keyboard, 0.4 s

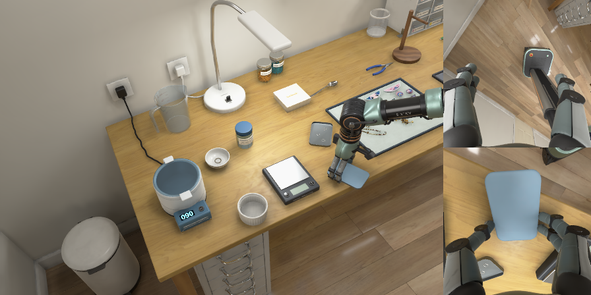R 279 962 746, -1 100 -1, -65 -1 -76, 73, tips 0 -47 146, 12 43 146, -12 43 146. L -24 530 -51, 0 100 0, 35 0 94, 126, tips 0 75 145, 12 -74 147, -12 -74 147. Camera 978, -9 74 67, 99 12 0

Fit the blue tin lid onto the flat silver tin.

R> d6 s8 e15 x15
